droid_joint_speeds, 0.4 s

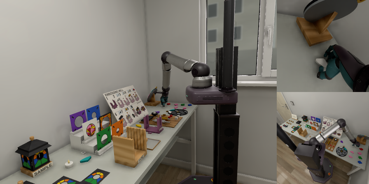R joints 50 73 -19 77 -36 -4 64, 343 -565 3, 0 0 -100, 23 -97 0, 23, tips 16 20 107, 17 73 107, 6 44 74, -10 40 66, -21 39 59. Torso joints 775. Base. Camera 258 1208 485, 18 -97 -18, -98 -17 -6

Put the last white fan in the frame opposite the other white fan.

[0.00, 0.00, 0.00, 0.00, 0.00, 0.00, 0.00, 0.82, 0.001, 0.015, -0.004, 0.003, -0.013, 0.000, 0.000, 0.000, 0.000, 0.000, 0.000, 0.000, 0.000, 0.000, 0.000, 0.000, 0.000, 0.000, 0.000]
